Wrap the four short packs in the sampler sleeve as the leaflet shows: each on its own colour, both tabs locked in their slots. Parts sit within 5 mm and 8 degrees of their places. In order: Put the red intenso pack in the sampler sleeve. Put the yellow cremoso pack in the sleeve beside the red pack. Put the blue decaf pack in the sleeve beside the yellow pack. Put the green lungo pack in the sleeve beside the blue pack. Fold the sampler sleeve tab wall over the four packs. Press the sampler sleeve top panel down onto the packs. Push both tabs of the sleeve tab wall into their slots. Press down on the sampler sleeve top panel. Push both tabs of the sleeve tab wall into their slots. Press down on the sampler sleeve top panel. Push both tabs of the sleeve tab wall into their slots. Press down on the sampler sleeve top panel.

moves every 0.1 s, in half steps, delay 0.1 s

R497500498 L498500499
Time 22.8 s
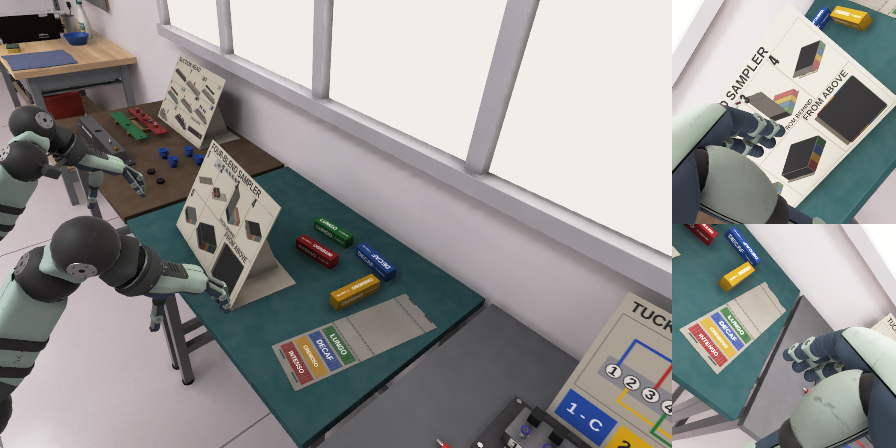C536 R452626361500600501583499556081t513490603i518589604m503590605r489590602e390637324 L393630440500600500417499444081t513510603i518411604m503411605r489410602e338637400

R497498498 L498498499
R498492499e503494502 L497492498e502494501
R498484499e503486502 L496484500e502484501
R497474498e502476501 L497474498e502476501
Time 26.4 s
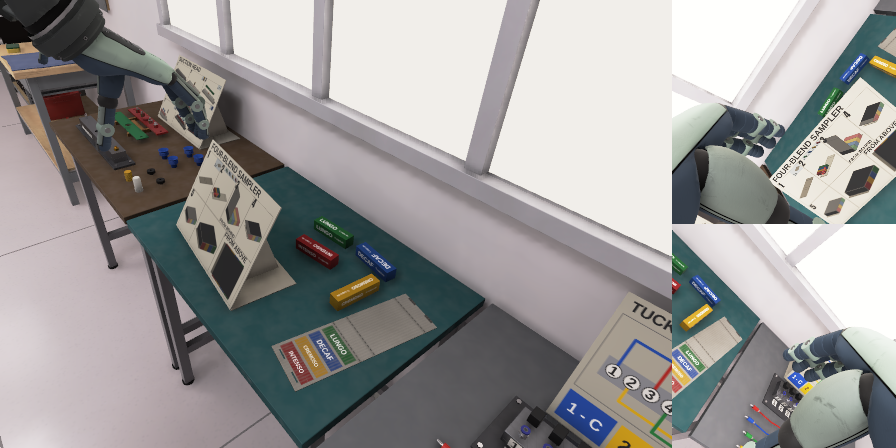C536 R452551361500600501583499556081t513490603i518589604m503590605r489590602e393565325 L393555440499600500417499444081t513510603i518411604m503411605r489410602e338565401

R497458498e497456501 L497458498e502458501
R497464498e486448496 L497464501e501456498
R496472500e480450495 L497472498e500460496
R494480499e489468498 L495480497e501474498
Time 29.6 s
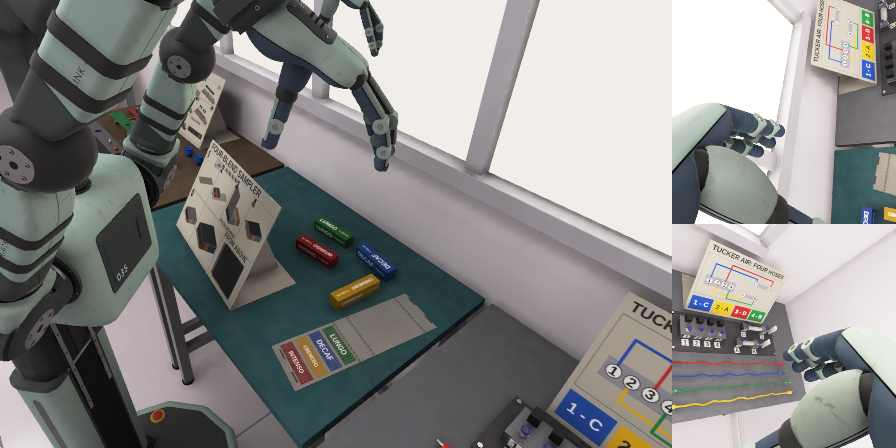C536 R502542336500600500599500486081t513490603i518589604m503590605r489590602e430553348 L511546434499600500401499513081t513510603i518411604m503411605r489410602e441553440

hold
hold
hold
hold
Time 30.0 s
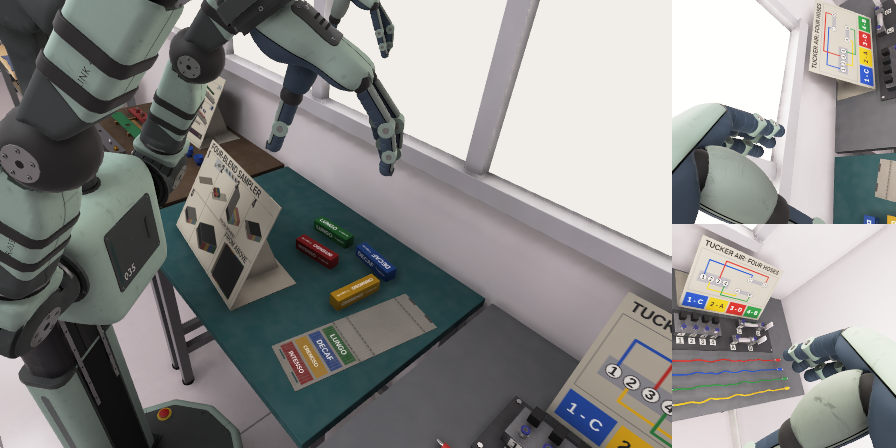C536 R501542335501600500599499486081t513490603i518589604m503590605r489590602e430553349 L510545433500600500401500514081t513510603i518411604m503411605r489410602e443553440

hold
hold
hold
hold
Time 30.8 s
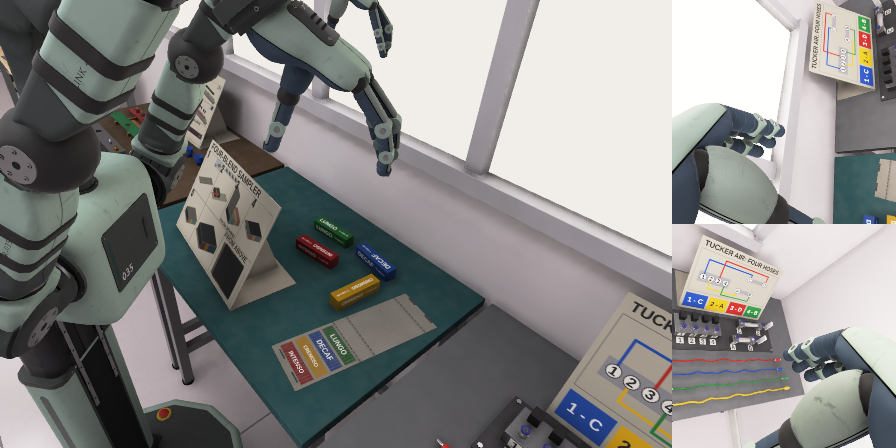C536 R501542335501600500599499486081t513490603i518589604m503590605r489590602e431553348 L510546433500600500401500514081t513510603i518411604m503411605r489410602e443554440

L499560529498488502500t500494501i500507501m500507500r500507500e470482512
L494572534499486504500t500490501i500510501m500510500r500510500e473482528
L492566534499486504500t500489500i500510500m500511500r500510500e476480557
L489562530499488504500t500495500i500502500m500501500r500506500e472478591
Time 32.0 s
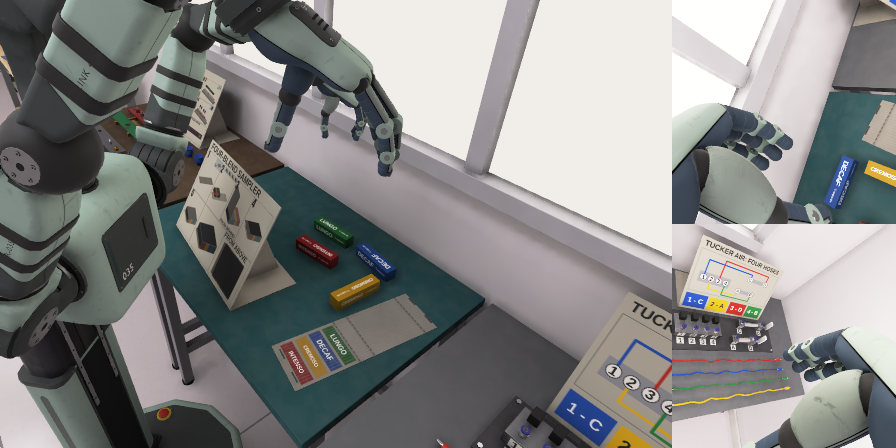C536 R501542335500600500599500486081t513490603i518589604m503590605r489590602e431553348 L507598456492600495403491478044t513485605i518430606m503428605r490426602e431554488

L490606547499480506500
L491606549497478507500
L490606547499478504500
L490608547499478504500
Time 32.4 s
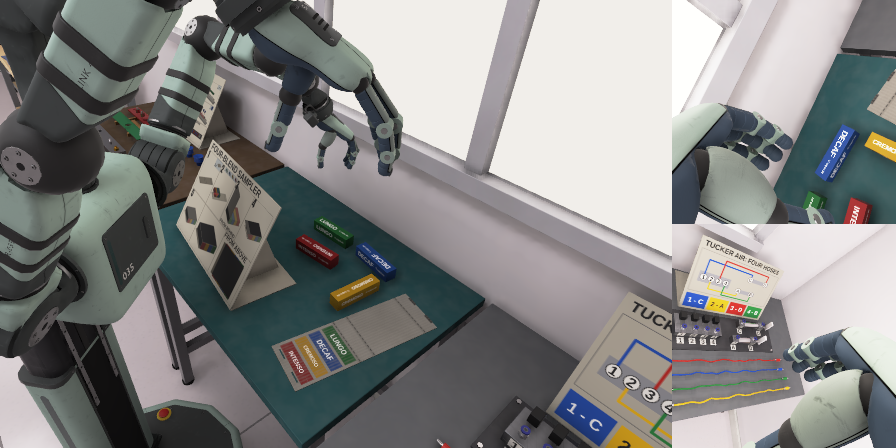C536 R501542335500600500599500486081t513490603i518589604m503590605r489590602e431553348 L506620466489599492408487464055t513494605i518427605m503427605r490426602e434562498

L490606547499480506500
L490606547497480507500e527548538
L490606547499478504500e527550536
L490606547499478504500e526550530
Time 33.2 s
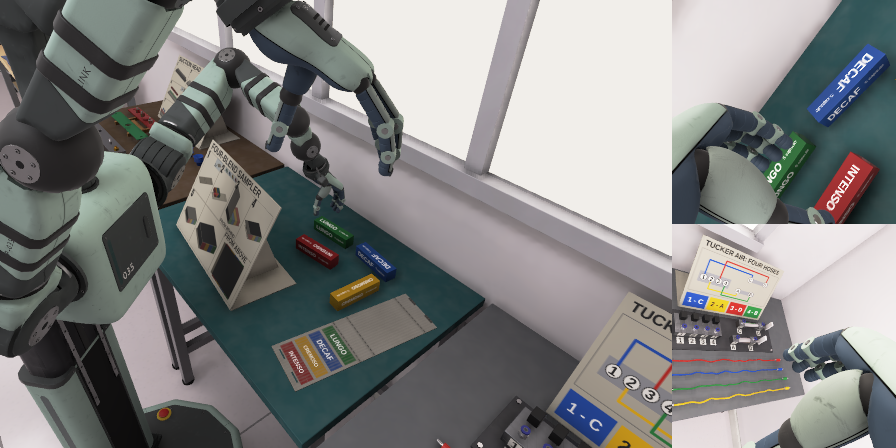C536 R501542335500600500599500486081t513490603i518589604m503590605r489590602e431553348 L503665486485598485424479438055t513494605i518426605m503427605r490426602e444582511

L490604545499480504500
L489606539499480504500
L488596525498484502500
L488576510
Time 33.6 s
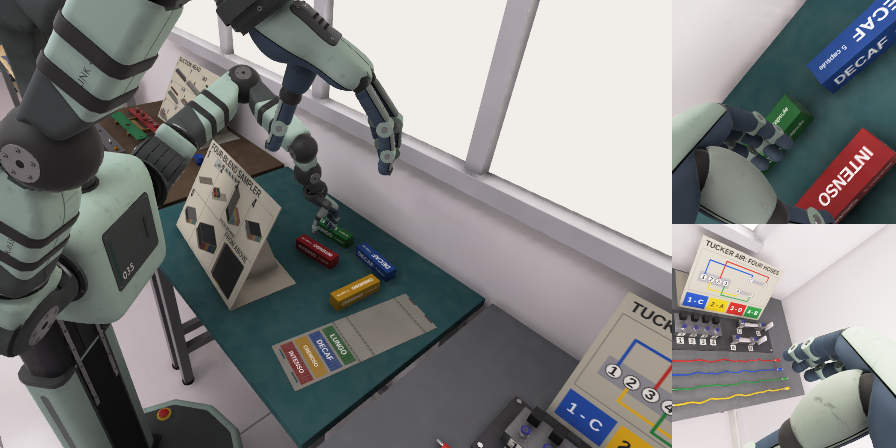C536 R502542335500600500599500486081t513490603i518589604m503590605r489590602e431553348 L501689494484597482434475429055t513494605i518426605m503427605r490426602e449591513

L490548500500498500500e518528499
hold
L497502496
hold
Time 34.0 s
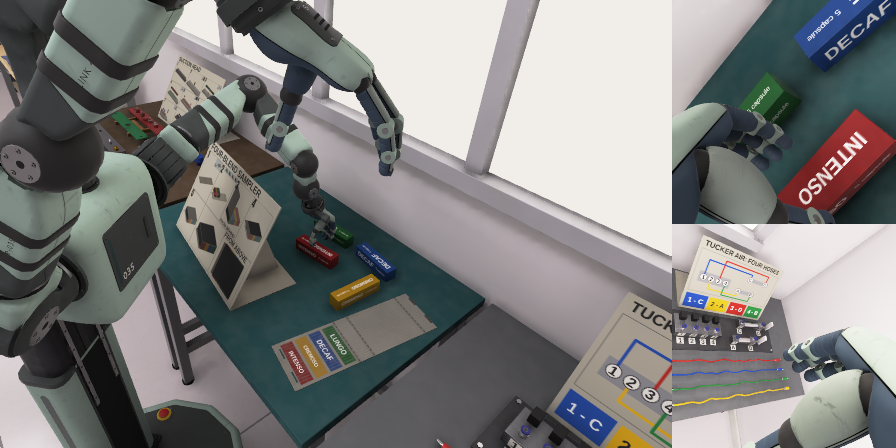C536 R501542335500600500599500486081t513490603i518589604m503590605r489590602e431553348 L500693494484597482435475429055t513494605i518426605m503427605r490426602e451595513

hold
L498498498
hold
L495496497
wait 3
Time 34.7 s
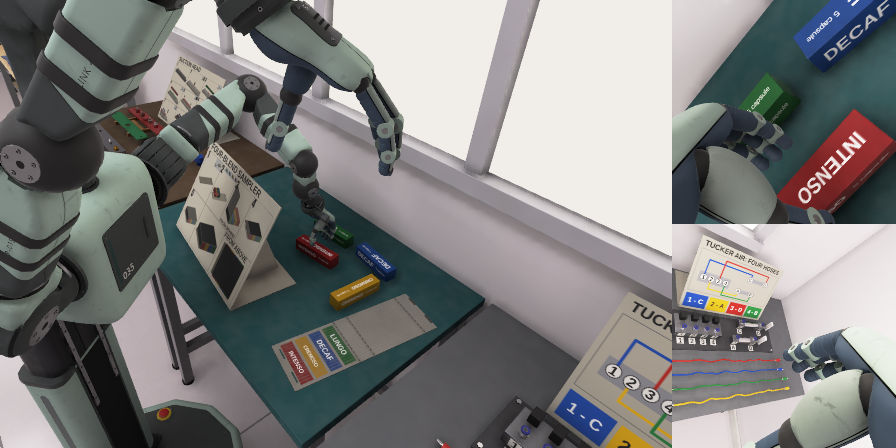C536 R501542335500600500599500486081t513490603i518589604m503590605r489590602e431553348 L500693494484597482434475429055t513494605i518426605m503427605r490426602e451595513

L494512501502496500500t500498500i500503500m500503500r500503500
L491526504502494500500t500497500i500505500m500505500r500505500
L490530502500496500500i500505500m500505500r500505500
L491528498t500497500i500505500m500505500r500505500
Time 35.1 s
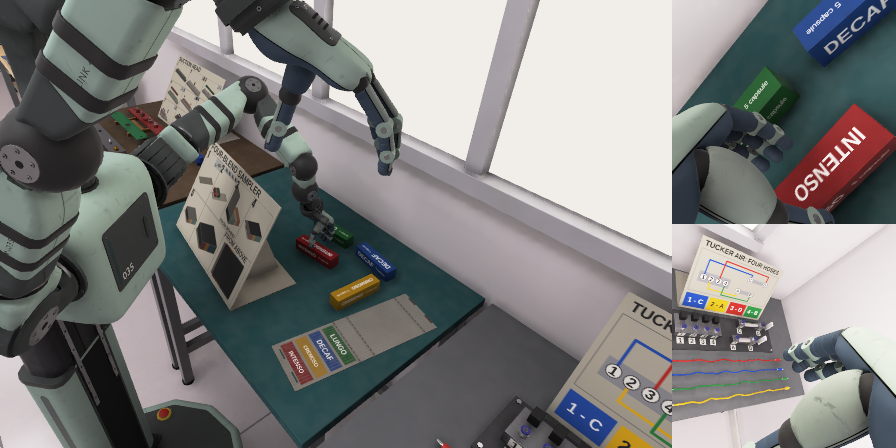C536 R501542335500600500599500486081t513490603i518589604m503590605r489590602e431553348 L499697495484597482436476427050t513492605i518430605m504430605r490429602e453596512

L495522495t500497500i500505500m500505500r500505500
L495514497t500497500i500505500m500505500r500505500
L497506496t500496500i500505500m500505500r500505500
L497502496t500496500i500505500m500505500r500505500
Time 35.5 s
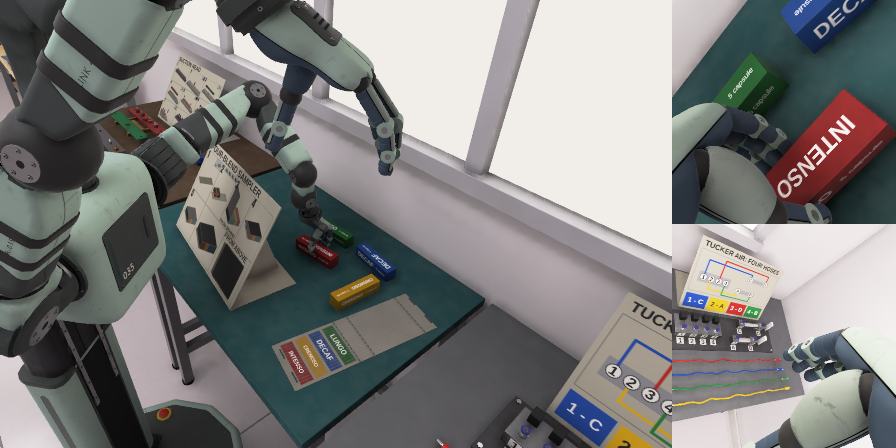C536 R501542335500600500599500486081t513490603i518589604m503590605r489590602e431553348 L499701494484597482436476427041t513489605i518435605m504436605r490435602e454598512

L498500498t500496500i500505500m500505500r500505500
Lt500495500i500505500m500505500r500505500
Lt500499500i500501500m500501500r500505500
L498494498t500493499i500503499m500501499r500505500
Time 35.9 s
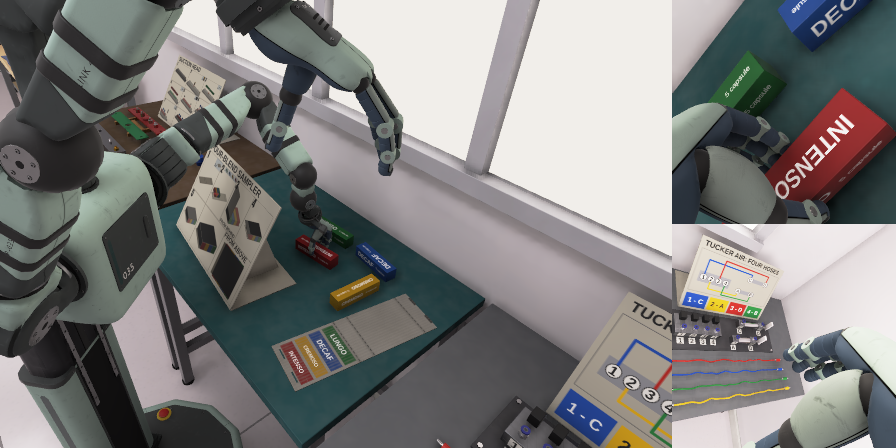C536 R501542335500600500599500486081t513490603i518589604m503590605r489590602e431553348 L499701494484597482436476427035t513487605i518440606m504440606r490441602e454598512

L502470500t500486497i500506498m500503498r500502500
L509442494t501481496i500509498m500504498r500502499
L517434462500504500500m500504499r500503499
L522444423500510500500t500483496i500511498m500506499
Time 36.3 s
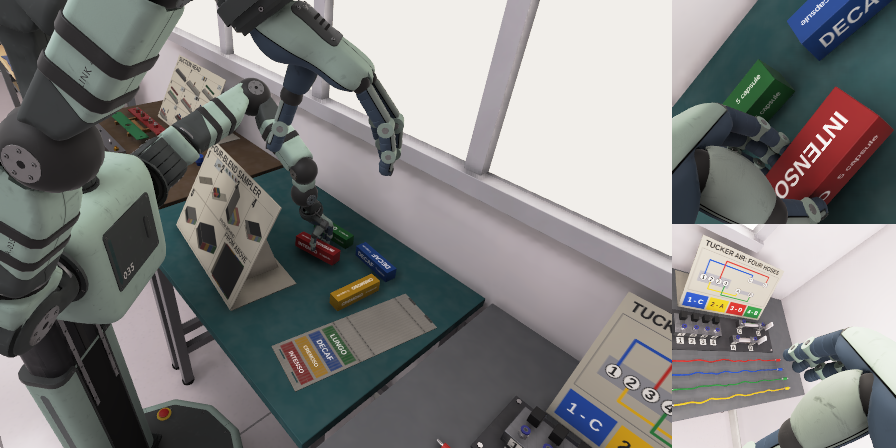C536 R502542335500600500599500486081t513490603i518589604m503590605r489590602e431553348 L500694493484597481436476427032t514485604i518440605m503440605r489442602e453593511

L525466394500512500500
L523484382500512500500e564482419
L520494378500512500500e563492413
L514496379500512500500e556494410
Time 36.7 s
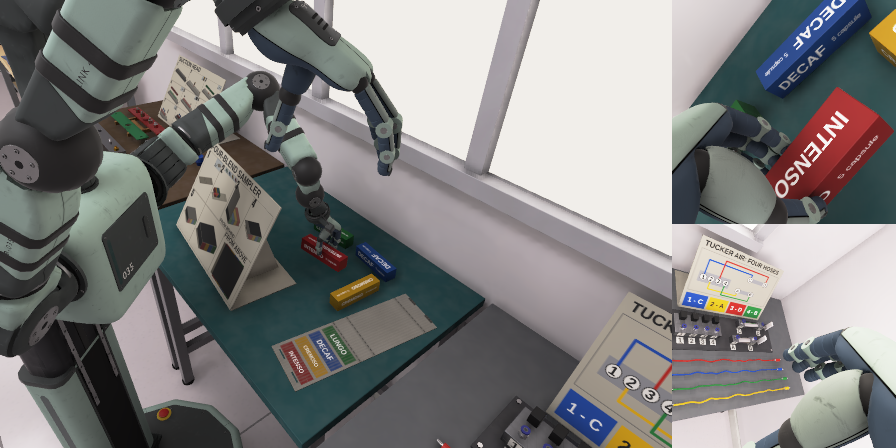C536 R502542335500600500599500486081t513490603i518589604m503590605r489590602e431553348 L505688472483597483430476432031t514485604i518441605m503441605r489442602e465588495

L506494379500512500500
L498494378500512500500
L490496380500512498500
L481498379498512498500
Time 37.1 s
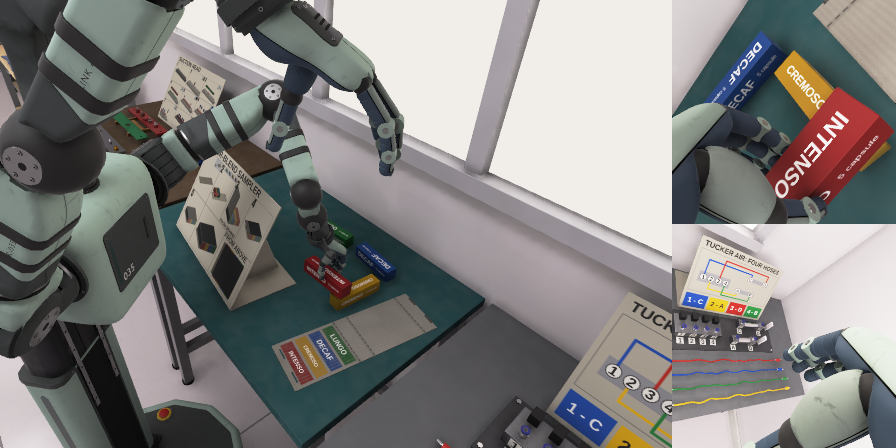C536 R501542335500600500599500486081t513490603i518589604m503590605r489590602e431553348 L506688447481597485425476439031t514485604i518441605m503441605r489442602e474587474

L470496382498512500500
L462496385500514500500e513506408
L455498388500514500500
L451500389500512500500
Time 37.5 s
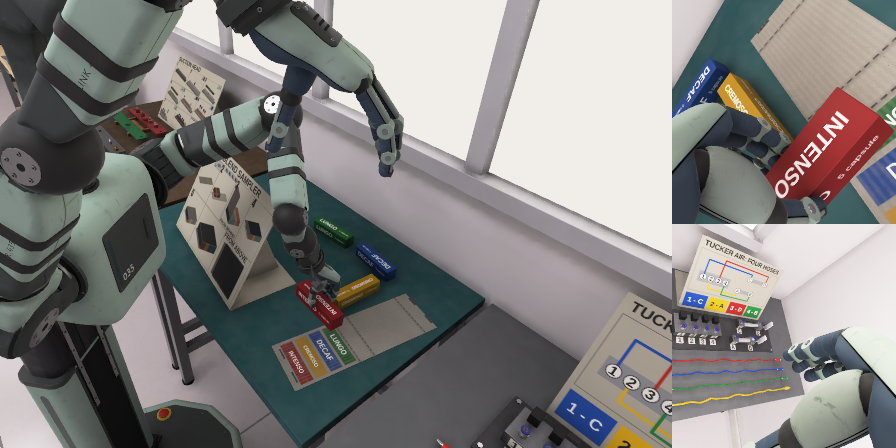C536 R501542335500600500599500486081t513490603i518589604m503590605r489590602e431553348 L500688423480597487419476446031t514485604i518441605m503441605r489442602e477587455

L454508395500512500500
L458520406500510500500
L470536438498506500500
L484544470
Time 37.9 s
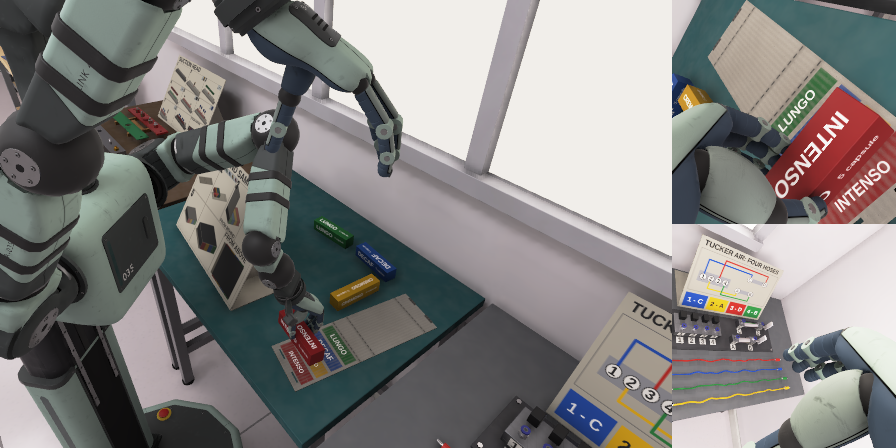C536 R501542334501600500599500486081t513490603i518589604m503590605r489590602e431553348 L491691402479597489415476452031t514485604i518441605m503441605r489442602e475591437

L495532495
L498512502t499483497
hold
L498498502
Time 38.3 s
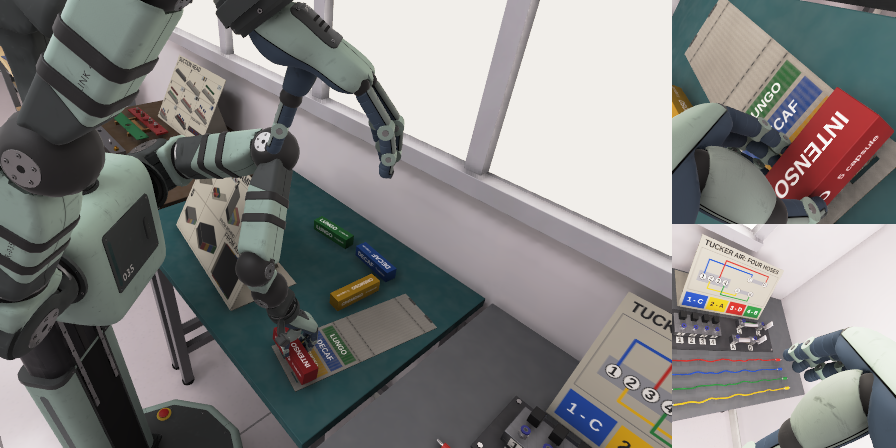C536 R502542335500600500599500486081t513490603i518589604m503590605r489590602e431553348 L490696400479597488415476453031t513485604i518441605m503441605r489442602e476594435

hold
hold
L499500504
hold
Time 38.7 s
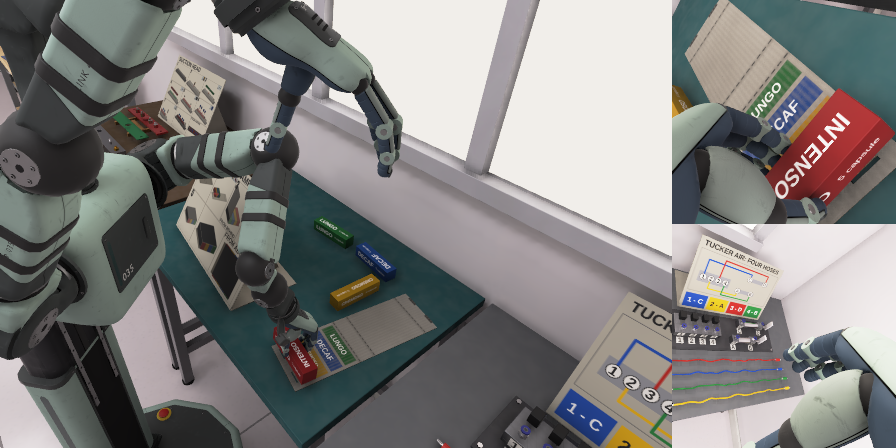C536 R501542334500600500599500486081t513490603i518589604m503590605r489590602e431553348 L490696400479597488415476453031t513485605i518441605m503441605r489442602e476594436

L499498504
hold
hold
hold
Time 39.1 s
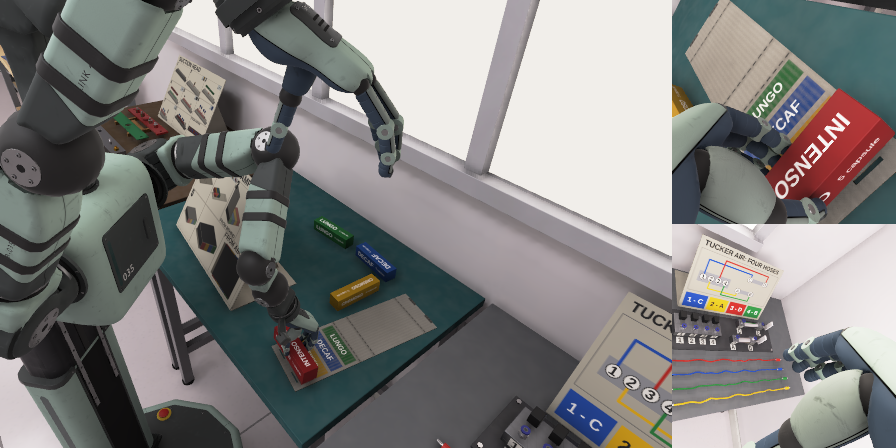C536 R501542335500600500599500486081t513490603i518589604m503590605r489590602e431553348 L490696400479597488415476453031t513485605i518441605m503441605r489442602e476594436

L500510500504506491500
L502522500507512482500
L500522500505510485500
L498516502
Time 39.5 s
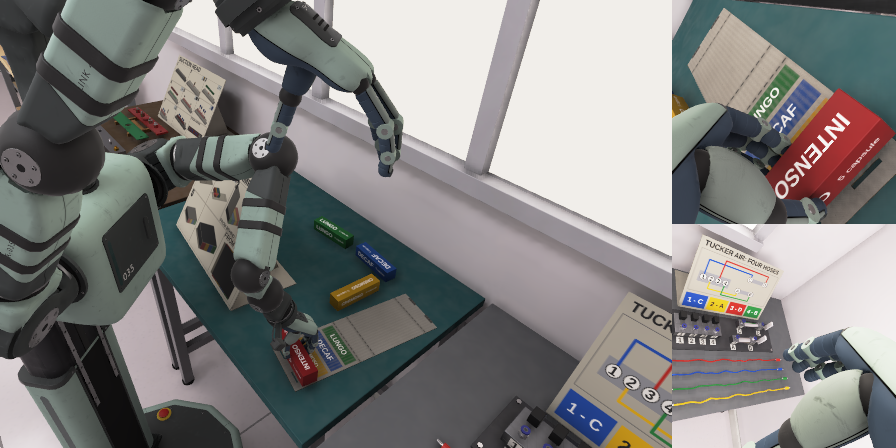C536 R501542335500600500599500486081t513490603i518589604m503590605r489590602e431553348 L491700400486599492411484457031t513485605i518441605m503441605r489442602e475596431

L498508502
L498504502
hold
L498500502
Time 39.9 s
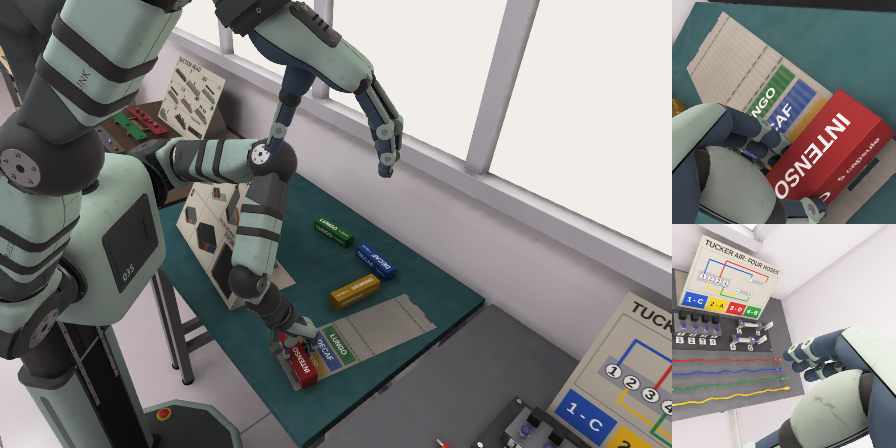C536 R501542335501600500599500486081t513490603i518589604m503590605r489590602e431553348 L491701400487599492411485457031t513485605i518441605m503442605r489442602e476597430

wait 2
L498500500498500502500t500486497i499507498m500503499
L498498500499500504500t500495500i500502500m500501500r500501500
L498498500499500504500t500501500i500499500m500499500r500499500
L500498502496500503500
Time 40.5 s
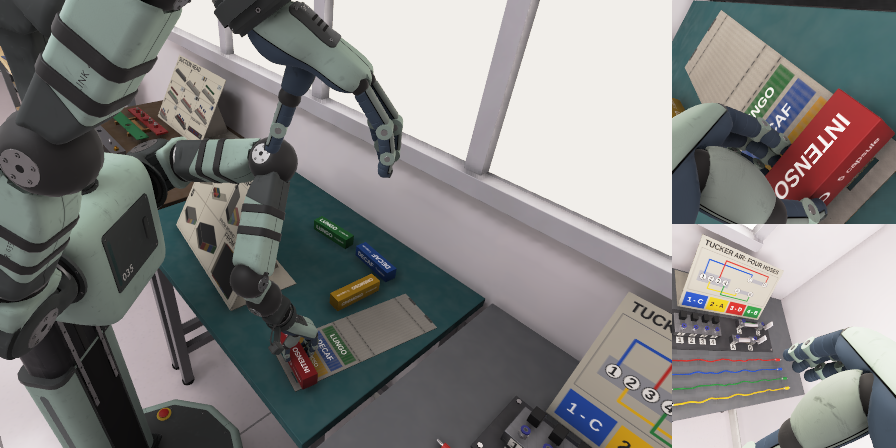C536 R501542335500600500599500486081t513490603i518589604m503590605r489590602e431553348 L491701400485599492411483457033t513486605i518441605m503441605r489442602e476597431

L498496500498500502500i500499500m500499500r500499500
L498488500t500501500i500499500m500499500r500498500
L498466502502500498500t500502500i500497500m500497500r500497500
L501444508501502496500t500506500i500492500m500492500r500491500e493462518
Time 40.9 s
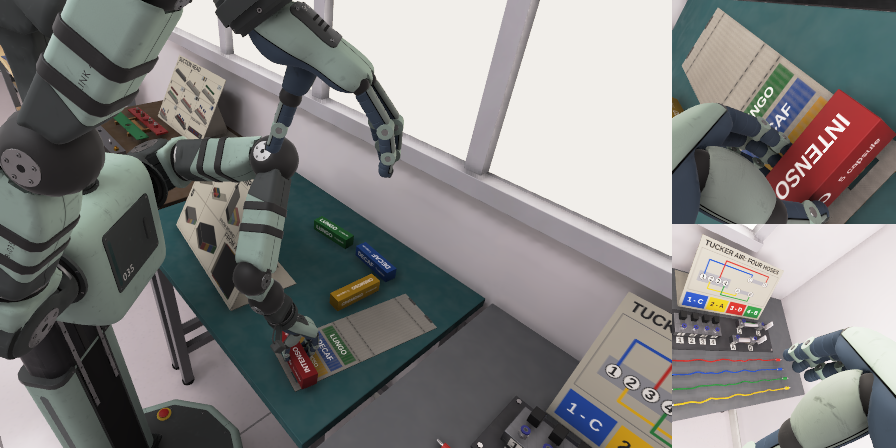C536 R502542335500600500599500486081t513490603i518589604m503590605r489590602e431553348 L491698400484598491411482457037t513488605i518439606m503439605r489440602e475595433

L511442524501516494500t500508500i500489500m500489500r500489500e498458541
L522456543500530492500i500490500m500490500r500489500
L531476557499542492500t500503500r500492500
L536488564499548494500m500497500
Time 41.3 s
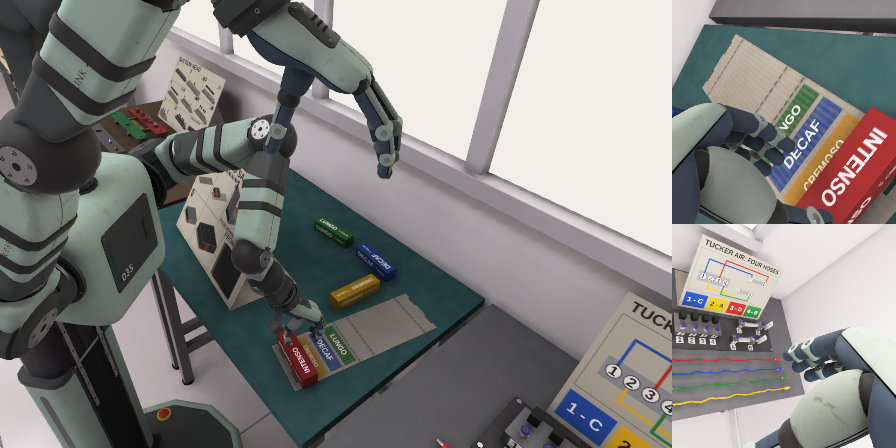C536 R501542334501600500599499486081t513490603i518589604m503590605r489590602e431553349 L495689408488599494404487475055t513495605i518427606m503428605r489428603e475587444

L539496568499550494500
L539496568499550492500
L537496568499550492500
L537496568501550494500e478518632
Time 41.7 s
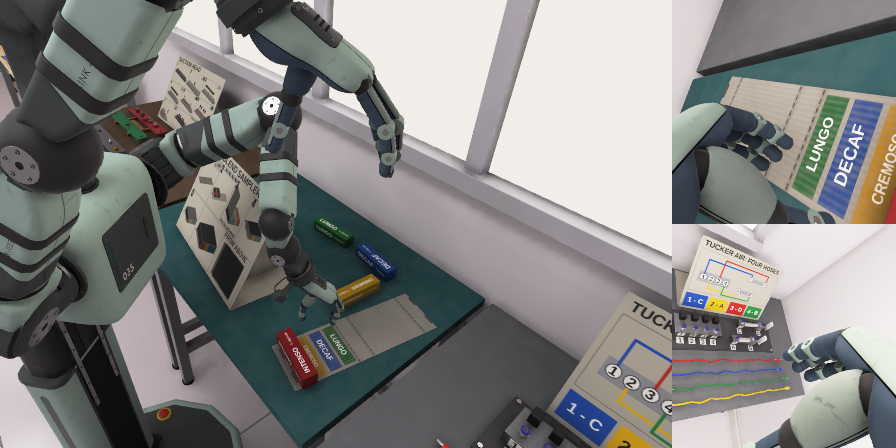C536 R502542335500600500599500486081t513490603i518589604m503590605r489590602e431553348 L503688420490599497401490506056t513495605i518427606m503427605r489426602e475586469

L535496569501550494500
L537496568501550494500
L539496566499552494500
L539498566499552492500
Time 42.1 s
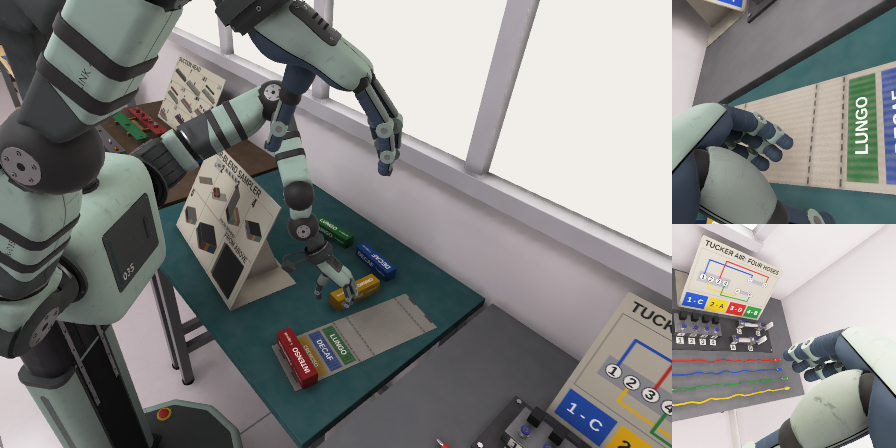C536 R501542335501600500599499486081t513490603i518589604m503590605r489590602e431553348 L511688434493600499408494540056t513495605i518427606m503427605r489426602e468590492

L537496568499552492500
L537496566500550492500
L533504559500550492500
L528516550501546494500
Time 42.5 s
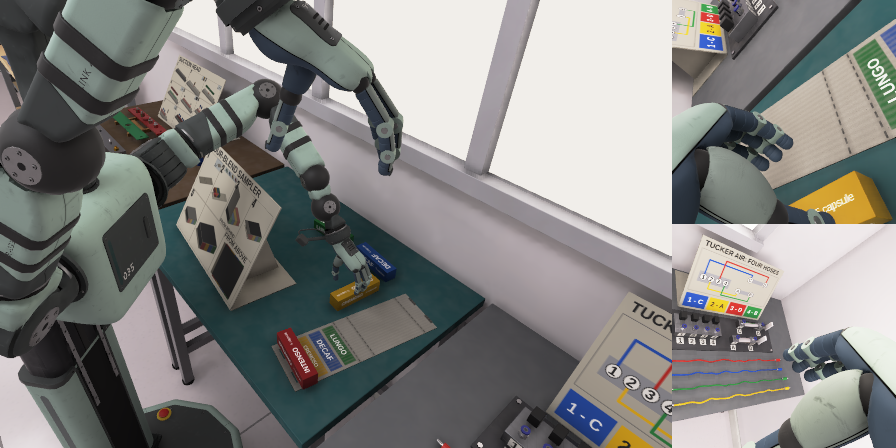C536 R501542335500600500599500486081t513490603i518589604m503590605r489590602e431553348 L520687447498600500428499570056t513495605i518427606m503427605r489426602e462594502

L519532535501528496500
L510540519
L501528508500502500500
hold
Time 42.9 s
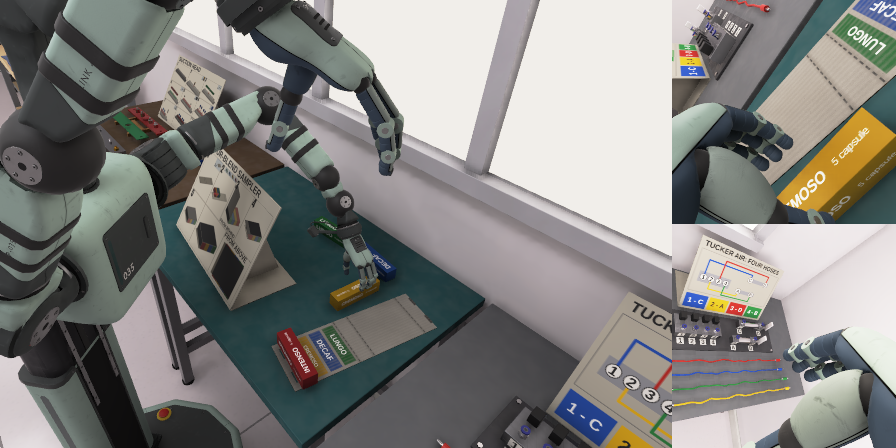C536 R502542335500600500599500486081t513490603i518589604m503590605r489590602e431553348 L524694454500600500441500581056t513495605i518427606m503427605r489426602e465599502

L498498498
hold
L497500496t500499500i500501500m500502500r500501500
L499506494t500496500i500504500m500505500r500504500
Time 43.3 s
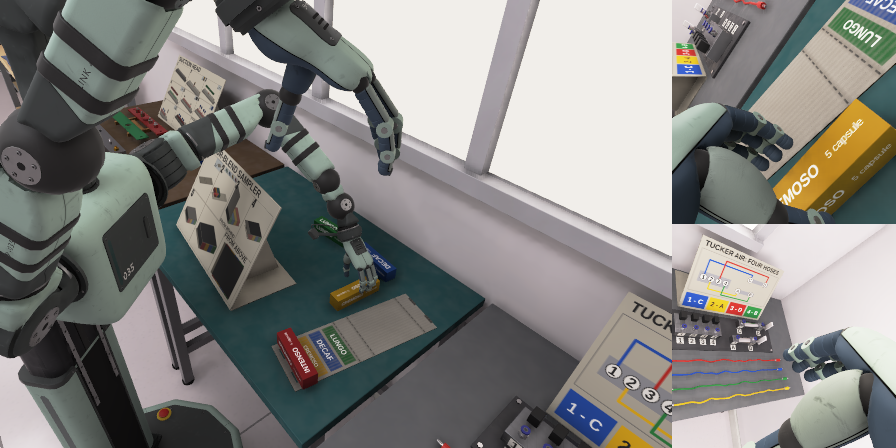C536 R501542335501600500599499486081t513490603i518589604m503590605r489590602e431553348 L524695454500600500442500581056t513495605i518427606m503427605r489426602e465599502

L499516494
L497522494t500496500i500504500m500505500r500505500
L497524496t500496500i500505500m500505500r500505500
L498522498t500496500m500505500r500505500
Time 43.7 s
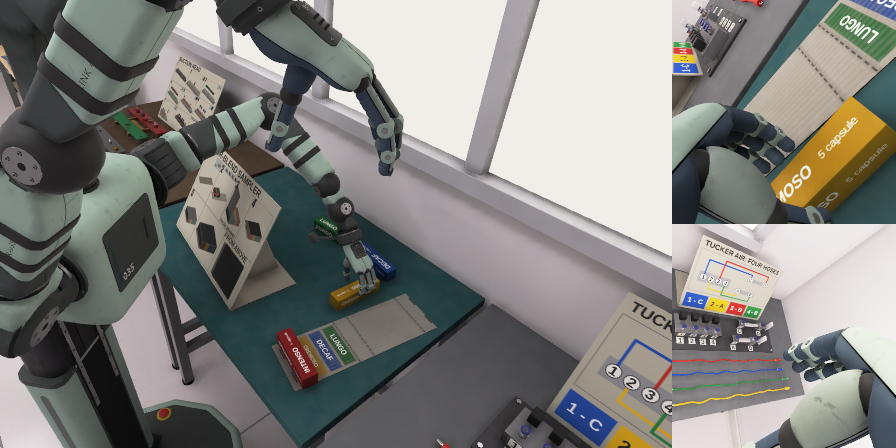C536 R502542335500600500599500486081t513490603i518589604m503590605r489590602e431553348 L524698453500600500442500581047t513491605i518431606m503432605r489431602e466602500

L498516500t500496500i500505500m500505500r500505500
L498508498t500496500i500505500m500505500r500505500
L498502498t500496500i500506500m500505500r500506500
Lt500496500i500506500m500505500r500506500
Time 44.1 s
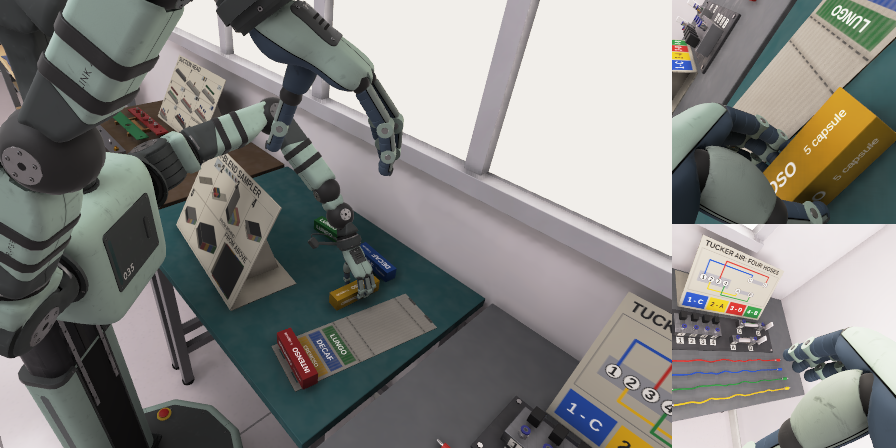C536 R501542335500600500599500486081t513490603i518589604m503590605r489590602e431553348 L524702453500600500442500581035t513486605i518438606m503439605r489438603e467604500

Lt500495500i500506500m500501500r500506500
Lt499500500i500504500r500506500
L498496498t500493499i500504499m500502499r500502499
L497470496t501485497i500507498m500504499r500503499
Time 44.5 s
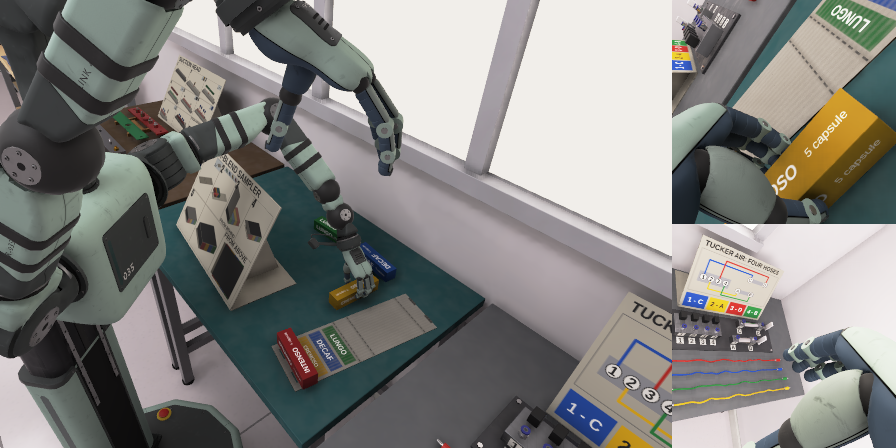C536 R501542335500600500599500486081t513490603i518589604m503590605r489590602e431553348 L524702453500600500442500581034t513487605i518441606m503440606r489442603e467603500

L494444491500496500500t501479495i499509497m500506498r501503499e484472511
L487436476500484500500t501481496r501502499
L481450463500468500500t500481496i499511498m500506499r501503499
L477468451500456500500
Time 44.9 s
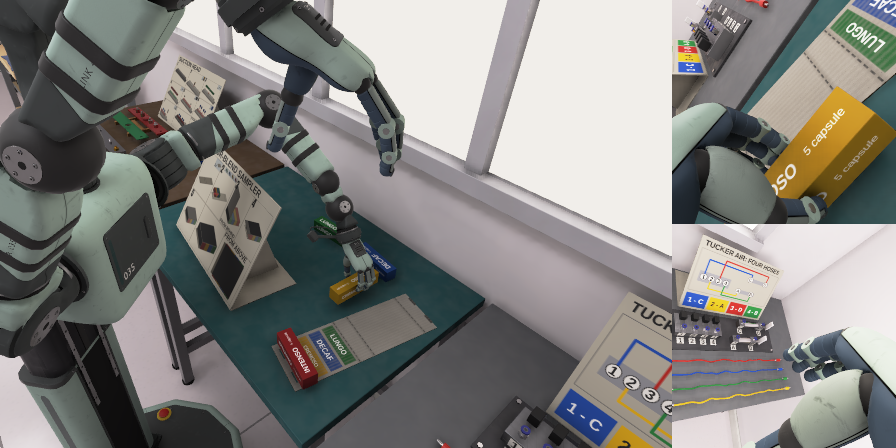C536 R501542335500600500599500486081t513490603i518589604m503590605r489590602e431553348 L522692450500600500436500576031t514485604i517441605m503441605r490442602e464597502

L476484448500450500500r500502500
L475494444500448502500i500511497m501506498
L475496442500448502500
L471498440500448500500
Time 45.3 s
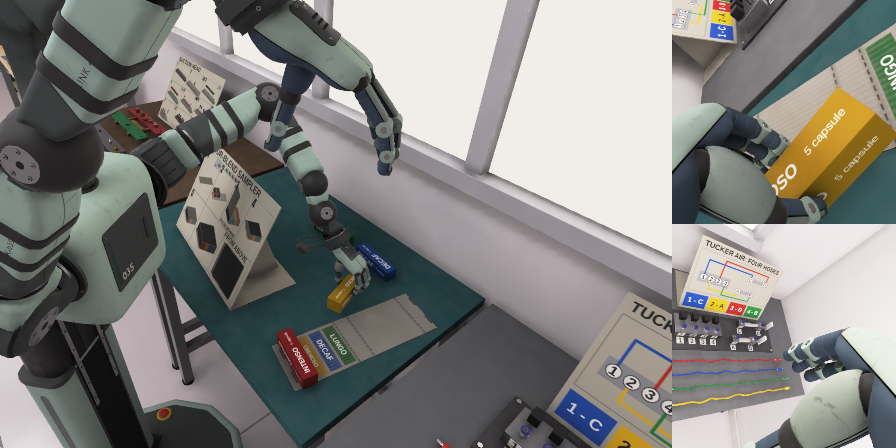C536 R501542335500600500599500486081t513490603i518589604m503590605r489590602e431553348 L518689440500600500413500549030t514485605i517442606m503442606r490442603e468593494

L471498440500448500500
L471496440500446500500
L472496440500446500500
L472498438500446500500
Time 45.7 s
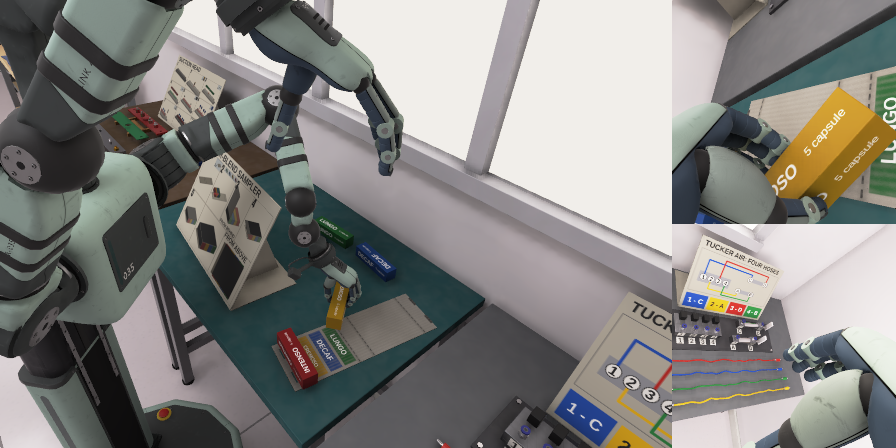C536 R501542335500600500599500486081t513490603i518589604m503590605r489590602e431553348 L512689428500600500401500514030t514485605i517442606m504442605r490442603e475589473

L472498440500446500500
L471496442500446500500
L472500446500446500500
L474510450500448500500e492520390
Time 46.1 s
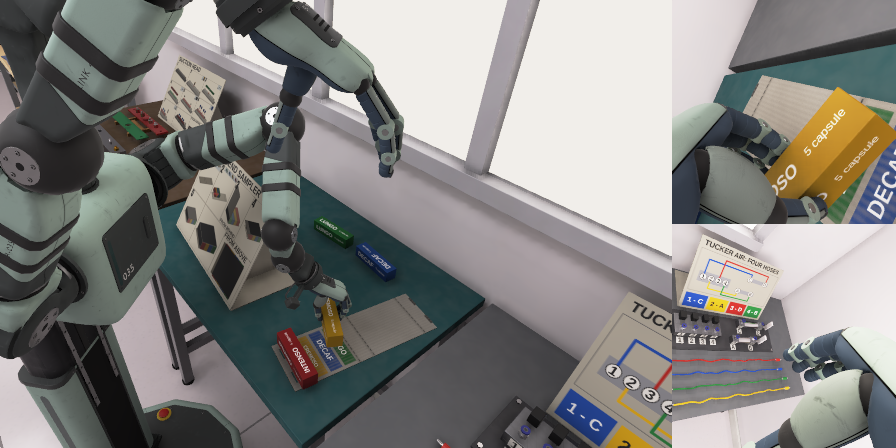C536 R502542335500600500599500486081t513490603i518589604m503590605r489590602e431553348 L507689416500600500403500476030t514485605i517442606m504442605r490442603e477590447

L478520457500454500500e483518397
L485534472500472498500e483518420
L491542485e493528452
L495530497e501522482
